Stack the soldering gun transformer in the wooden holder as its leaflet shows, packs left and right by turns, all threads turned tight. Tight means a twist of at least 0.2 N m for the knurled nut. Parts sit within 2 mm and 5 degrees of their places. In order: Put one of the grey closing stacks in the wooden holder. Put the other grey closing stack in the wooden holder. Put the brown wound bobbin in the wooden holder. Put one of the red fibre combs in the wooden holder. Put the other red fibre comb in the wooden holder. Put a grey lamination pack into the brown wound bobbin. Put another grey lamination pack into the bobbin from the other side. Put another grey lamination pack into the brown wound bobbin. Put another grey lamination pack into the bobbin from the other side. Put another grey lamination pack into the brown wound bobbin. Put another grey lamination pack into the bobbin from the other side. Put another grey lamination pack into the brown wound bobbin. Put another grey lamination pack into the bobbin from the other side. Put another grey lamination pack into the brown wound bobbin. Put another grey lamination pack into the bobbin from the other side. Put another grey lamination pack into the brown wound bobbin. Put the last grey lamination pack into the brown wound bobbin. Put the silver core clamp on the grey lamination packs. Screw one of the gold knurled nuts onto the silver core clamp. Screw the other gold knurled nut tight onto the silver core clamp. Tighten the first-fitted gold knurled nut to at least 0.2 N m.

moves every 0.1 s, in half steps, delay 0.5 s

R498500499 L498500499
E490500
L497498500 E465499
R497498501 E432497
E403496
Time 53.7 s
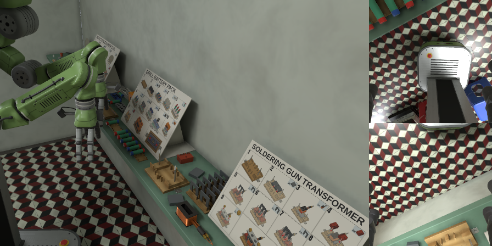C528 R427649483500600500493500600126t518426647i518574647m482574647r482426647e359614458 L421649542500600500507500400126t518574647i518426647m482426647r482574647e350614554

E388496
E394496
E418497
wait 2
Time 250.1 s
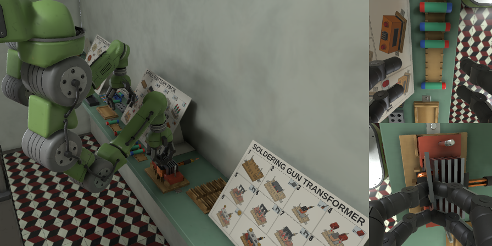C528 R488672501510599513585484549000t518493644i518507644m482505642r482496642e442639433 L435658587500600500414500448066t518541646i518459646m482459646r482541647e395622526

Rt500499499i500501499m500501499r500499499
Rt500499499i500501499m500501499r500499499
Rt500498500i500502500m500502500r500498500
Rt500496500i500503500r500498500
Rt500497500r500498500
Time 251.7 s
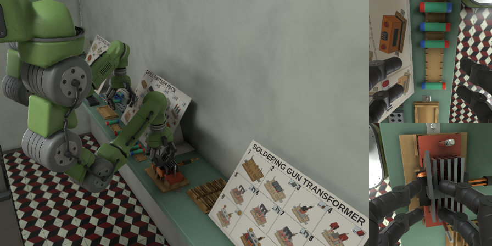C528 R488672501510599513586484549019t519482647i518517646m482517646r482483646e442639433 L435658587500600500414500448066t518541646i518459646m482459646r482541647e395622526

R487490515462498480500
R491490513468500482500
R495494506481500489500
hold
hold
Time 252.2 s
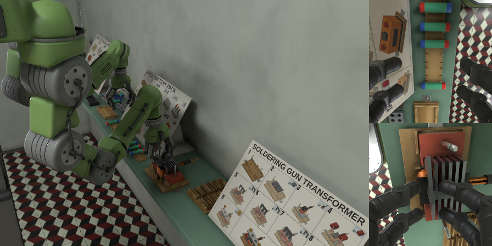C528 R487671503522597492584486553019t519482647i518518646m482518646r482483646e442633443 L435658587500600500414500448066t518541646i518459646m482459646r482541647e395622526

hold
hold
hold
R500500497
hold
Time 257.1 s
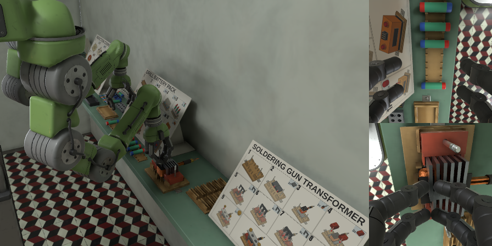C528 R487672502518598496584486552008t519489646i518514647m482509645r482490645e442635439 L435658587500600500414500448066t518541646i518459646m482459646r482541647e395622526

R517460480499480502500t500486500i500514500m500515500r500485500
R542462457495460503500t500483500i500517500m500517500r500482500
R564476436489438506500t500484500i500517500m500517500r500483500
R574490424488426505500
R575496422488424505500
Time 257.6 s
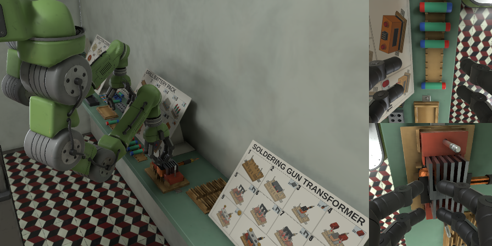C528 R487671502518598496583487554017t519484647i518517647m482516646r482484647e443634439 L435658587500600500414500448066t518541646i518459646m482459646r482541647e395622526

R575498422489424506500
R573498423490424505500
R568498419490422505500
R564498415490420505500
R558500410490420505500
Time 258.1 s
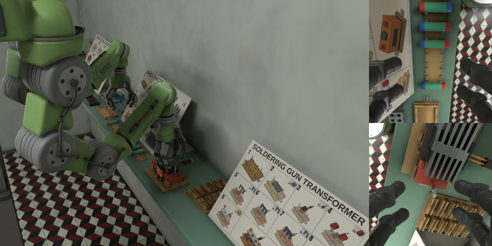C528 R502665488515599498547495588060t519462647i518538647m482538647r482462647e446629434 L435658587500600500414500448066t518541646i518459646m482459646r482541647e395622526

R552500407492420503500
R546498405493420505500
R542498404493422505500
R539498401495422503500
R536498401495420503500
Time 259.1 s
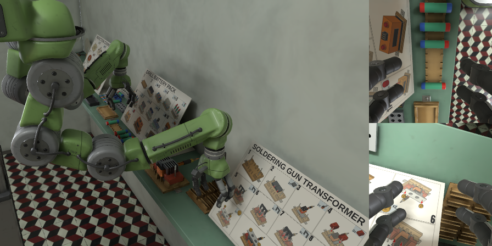C528 R533664440506600500417505556062t519461647i518539647m482539647r482461647e456618424 L435658587500600500414500448066t518541646i518459646m482459646r482541647e395622526

R531536410497428503500e539478470 Le502502501
R525560429499442502500
R516578451500460500500
R507580474498478499500
R502564491498490499500
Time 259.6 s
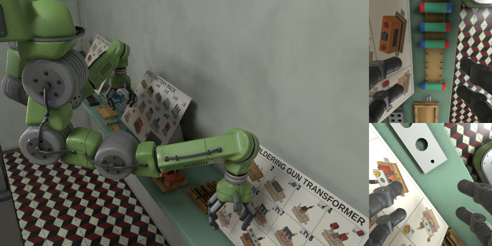C528 R543665413502600500401502486062t519461647i518539647m482539647r482461647e467612416 L435658587500600500414500448066t518541646i518459646m482459646r482541647e395622526

R499536502
R497512500
hold
hold
R499498502
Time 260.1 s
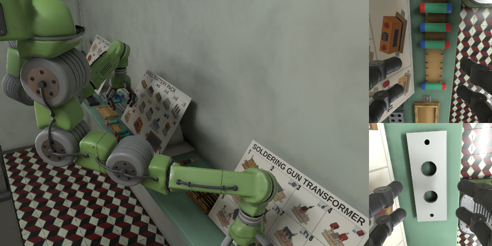C528 R548683399499600500414499448062t519461647i518539647m482539647r482461647e473614412 L435657587500600500414500448066t518541646i518459646m482459646r482541647e395622526

hold
R497498503
hold
hold
hold
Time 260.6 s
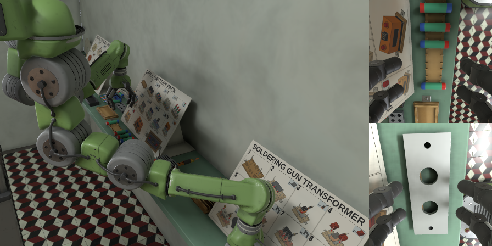C528 R548686399500600500415500448062t519461647i518539647m482539647r482461647e473615412 L435658587500600500414500448066t518541646i518459646m482459646r482541647e395622526

R498510499
R500522497500500497500
R501526496
R500524497t500503500i500497500m500497500r500503500
R500514500500500500500t500509500i500492500m500492500r500508500
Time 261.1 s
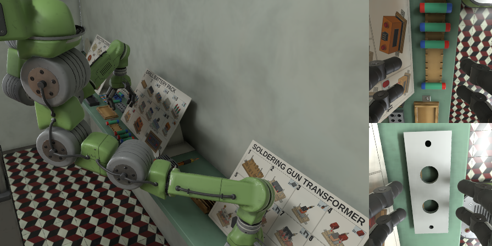C528 R548686399500600500415500448062t519461647i518539647m482539647r482461647e473615412 L435658587500600500414500448066t518541646i518459646m482459646r482541647e395622526

Rt500503499i500495499m500495499r500505499
Rt500515496i500478495m500478495r500522495
Rt500527491i500462486m500462486r500537486
R497496500t500536485i500452477m500452477r500548476
Rt500535486r500548477
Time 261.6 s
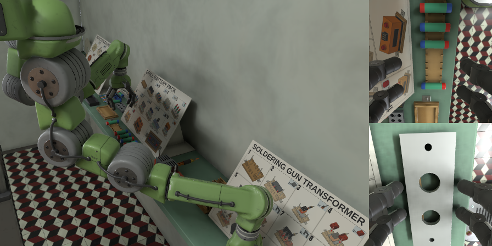C528 R549692398500600500415500448056t519465647i518536647m482536647r482464647e473617412 L435658587500600500414500448066t518541646i518459646m482459646r482541647e395622526

Rr500547478
hold
hold
hold
hold
R497496497
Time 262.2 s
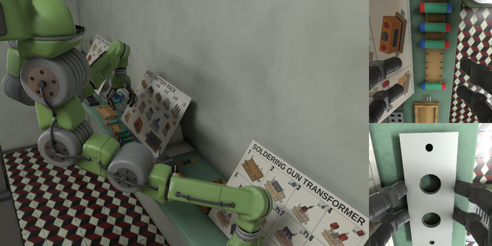C528 R549692399500600500415500448047t519469646i518532646m482532646r482469646e473617412 L435658587500600500414500448066t518541646i518459646m482459646r482541647e395622526

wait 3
R499484502
R499466502
R496438505
R489414512
R481406531
R471414552
R461436572
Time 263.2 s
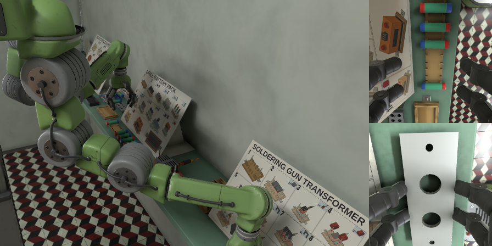C528 R549690398500600500415500448047t519469646i518532646m482532646r482469646e473616412 L435658587500600500414500448066t518541646i518459646m482459646r482541647e395622526

R454460587
R450480594e459518528
R447494597e459524525
R446500599e461520524
R447498597
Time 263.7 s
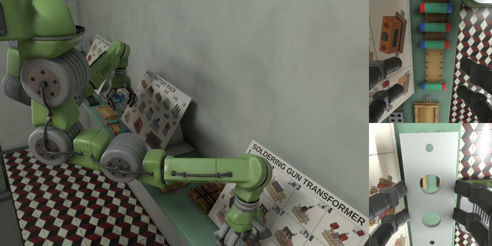C528 R544669407501600500415501448047t519469646i518532646m482532646r482469646e466610416 L435657587500600500414500448066t518541646i518459646m482459646r482541647e395622526

R447500597
R447500597
R447500597
R448500596
R448500596
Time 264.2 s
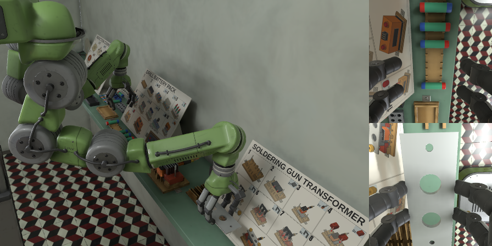C528 R531665432501600499415501448047t519469646i518532646m482532646r482469646e454615423 L435658587500600500414500448066t518541646i518459646m482459646r482541647e395623527

R448500596
R448500596
R448500596
R448498596
R448500596
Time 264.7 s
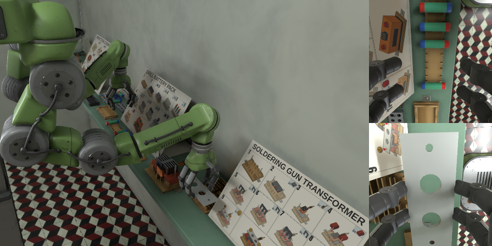C528 R517665458501600499415500448047t519469646i518532646m482532646r482469646e448617427 L435658587500600500414500448066t518541646i518459646m482459646r482541647e395623527

R448502596
R450504591
R458510575
R470516556
R484512528
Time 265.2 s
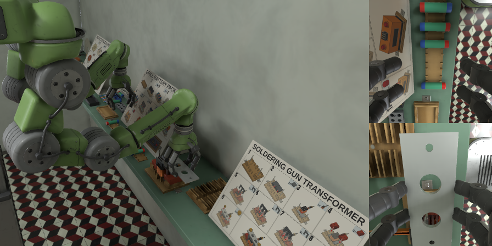C528 R503665485501600499415500448047t519469646i518532646m482532646r482469646e448619435 L435658587500600500414500448066t518541646i518459646m482459646r482541647e395623527

R495502506
R500498497
hold
hold
hold
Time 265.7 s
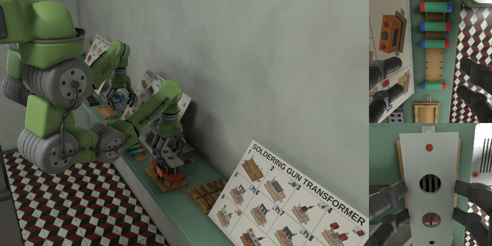C528 R493668505500600499415500448047t519469646i518532646m482532646r482469646e449620443 L435658587500600500414500448066t518541646i518459646m482459646r482541647e395623527

hold
R501500496
hold
hold
hold
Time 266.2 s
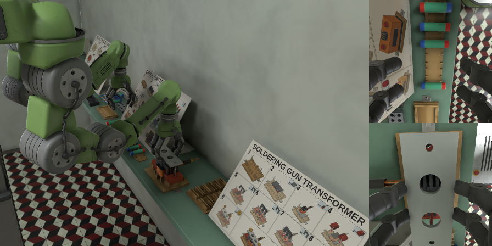C528 R493668505500600500415500448047t519469646i518532646m482532646r482469646e449620443 L435658587500600500414500448066t518541646i518459646m482459646r482541647e395623527

R498504499
R498510499500498500500
R500514497
R500512497500500503500
R500508497
hold
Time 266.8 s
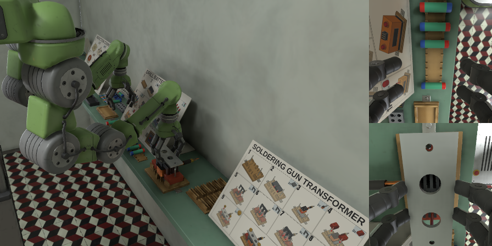C528 R493669505500600500415500448047t519469646i518532646m482532646r482469646e449621443 L435658587500600500414500448066t518541646i518459646m482459646r482541647e395623527

hold
R498498499
hold
R498504499
R500508497
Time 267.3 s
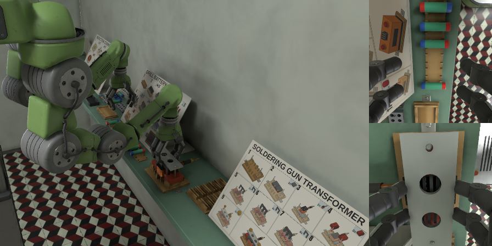C528 R493672505499600500415499447047t519469646i518532646m482532646r482469646e449622443 L435658587500600500414500448066t518541646i518459646m482459646r482541647e395623527

R500510497
R500510497
R498506499
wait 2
Rt499526491i500462485m500462485r500537486
Rt500509498i500486497m500486497r500513497
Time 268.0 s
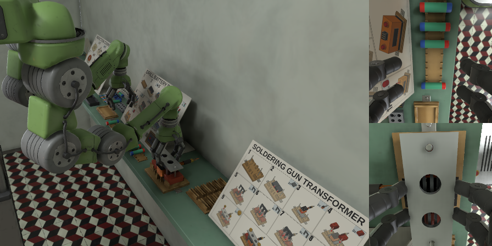C528 R493674505499600500415499447047t519469646i518532646m482532646r482469646e449623443 L435658587500600500414500448066t518541646i518459646m482459646r482541647e395623527

Rt500499500i500500501m500500501r500500501
Ri500501500m500501500r500499500
R500500497t500499500i500501500m500501500r500499500
Rt500499500i500501500m500501500r500499500
Rt500497500i500502500m500502500r500498500
Ri500502500m500502500r500498500
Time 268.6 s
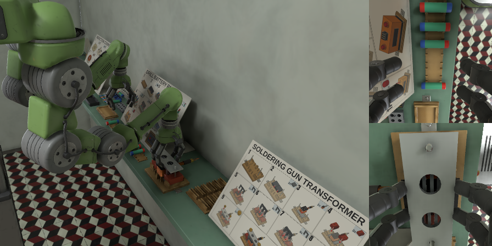C528 R493675505499600500415499447048t519468646i518533646m482533646r482468646e449623443 L435658587500600500414500448066t518541646i518459646m482459646r482541647e395623527

Rt500499500
R498496499t500499500r500498500
R498480499i500501500m500501500
R498464499t500499501
R500456497
R500458497
R498472499
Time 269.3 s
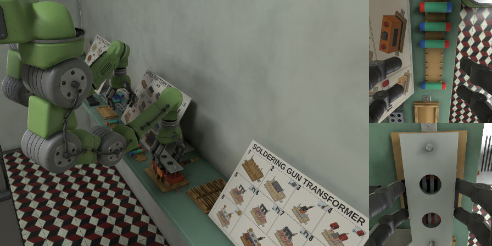C528 R493675505499600500415499447056t519464646i518536646m482536646r482464646e449623443 L435658587500600500414500448066t518541646i518459646m482459646r482541647e395623527

hold
R500498497500498500500
hold
hold
Rt500499500i500501500m500501500r500499500
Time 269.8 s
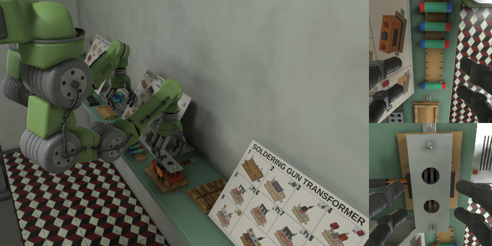C528 R493665505499600500415499447058t519463647i518537646m482537646r482463646e450619444 L435658587500600500414500448066t518541646i518459646m482459646r482541647e395623527

Rt500494502i500506502m500506502r500494502
Rt500483503i500518503m500518503r500482503
Rt500472501i500529501m500529501r500471501
Rt500474498i500529498m500529498r500470498
Rt500481497i500520497m500520497
hold
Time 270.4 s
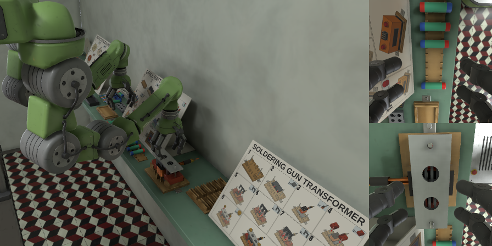C528 R493665505499600500415499447061t519461647i518539647m482539647r482462647e450618444 L435658587500600500414500448066t518541646i518459646m482459646r482541647e395623527

hold
Rt499498500
Rt499500500
R500500494t500506500i500497500m500497500r500503500
R511502475t500512500i500492500m500492500r500509500
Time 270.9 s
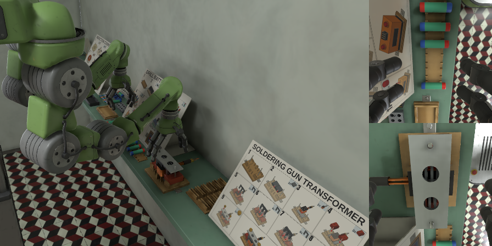C528 R493665505499600500415499447126t519427647i518573647m482573647r482427647e450618444 L435658587500600500414500448066t518541646i518459646m482459646r482541647e395623527

R524506452t500511500i500488500m500488500r500512500
R535508430t500509500i500489500m500489500r500511500
R544512413t500506500i500489500m500489500r500511500
R546512408t500505500i500489500m500489500r500511500
R546512408t500505500i500489500m500489500r500512500
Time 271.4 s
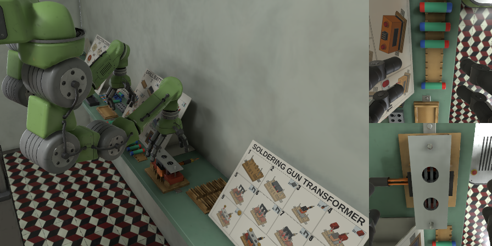C528 R494665503499600500415499447121t518432647i518570647m482570647r482431647e450619443 L435658587500600500414500448066t518541646i518459646m482459646r482541647e395623527

R548512409t500506500i500489500m500489500r500512500
R548512409t500507500i500489500m500489500r500512500
R546514408t500508500i500489500m500489500r500512500
R546514408t500508500i500488500m500489500r500512500
R546512410498502499500t500509500i500488500m500488500r500512500
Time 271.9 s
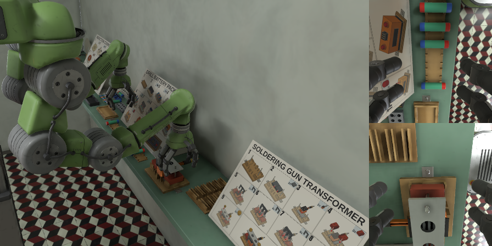C528 R506668482499600501415499447091t518444647i518552647m482552647r482449647e448620433 L435658587500600500414500448066t518541646i518459646m482459646r482541647e395623527

R548512409t500509500i500488500m500488500r500511500
R546512408t500509500i500495500m500494500r500505500
R548512409t500512500i500495500m500494500r500504500e522494484
R546512410i500498500m500498500r500501500e527492484
R546514410t500509498i500484496m500484496r500515496
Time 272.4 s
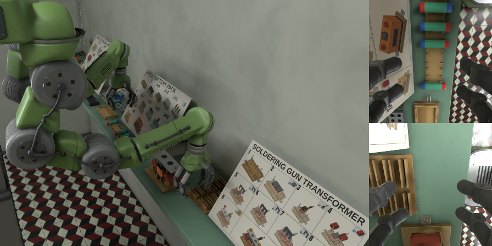C528 R519672457499600501415499447062t518456647i518535647m482535647r482467647e450621427 L435658587500600500414500448066t518541646i518459646m482459646r482541647e395623527

R546514410t500503500i500498500m500499500r500501500
R548512409t500502500
R548510409500500497500i500506501m500506501
R546510408
R545512409
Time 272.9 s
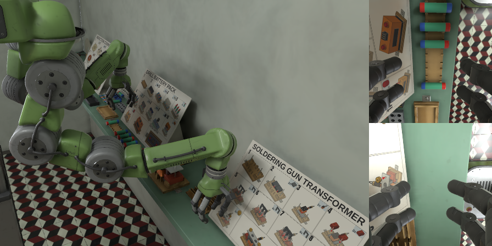C528 R532676433499600501415499447037t518472647i518524646m482524646r482476646e457620422 L435658587500600500414500448066t518541646i518459646m482459646r482541647e395623527

R546512410
R546510410
R546510410
R546512410
R546510413
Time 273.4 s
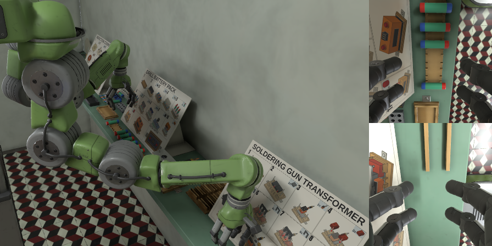C528 R545680408499600501415500447036t518474647i518526646m482526646r482475647e469619415 L435658587500600500414500448066t518541646i518459646m482459646r482541647e395623527

R539508428
R529506446
R515502471
hold
hold
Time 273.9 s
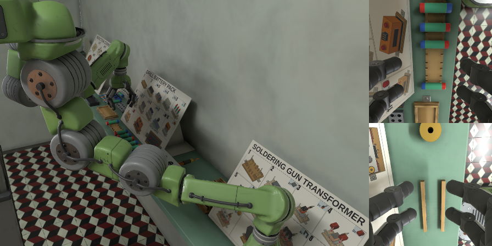C528 R558683383499600501415500447036t518474647i518526646m482526646r482474647e485613404 L435658587500600500414500448066t518541646i518459646m482459646r482541647e395623527

hold
hold
hold
hold
R496498502
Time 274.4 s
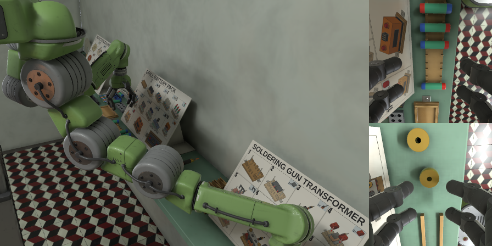C528 R563684376500600501415500447036t518474647i518526646m482526646r482474647e490610400 L435657587500600500414500448066t518541646i518459646m482459646r482541647e395623527

hold
hold
hold
R501510496
R504524493
R502530494
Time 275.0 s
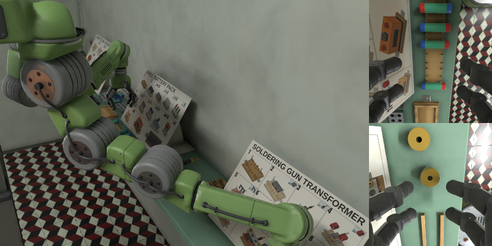C528 R562685376500600500415500447036t518474647i518526646m482526646r482474647e490610400 L435657587500600500414500448066t518541646i518459646m482459646r482541647e395623527

R500528497t500503500i500498500m500498500r500503500
R497516500t500509500i500492500m500492500r500509500
R496504502t500507500i500494500m500494500r500506500
Rt500504499i500493499m500493499r500507498
Rt500507497i500489496m500489496r500511496
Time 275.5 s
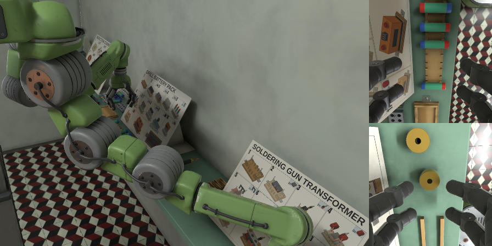C528 R563688375500600500415500447036t518474647i518526646m482526646r482474647e492611399 L435657587500600500414500448066t518541646i518459646m482459646r482541647e395623527

Rt500509496i500486495m500487495r500513495
Rt500509497i500488496m500490497
Rt500509497i500488496
Rr500502500
hold
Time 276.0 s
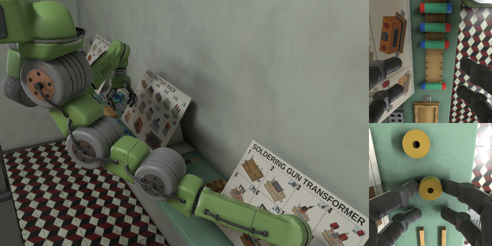C528 R563691375500600500415500447023t518480646i518520646m482518646r482483646e492611399 L435657587500600500414500448066t518541646i518459646m482459646r482541647e395623527

hold
hold
hold
R497496500
hold
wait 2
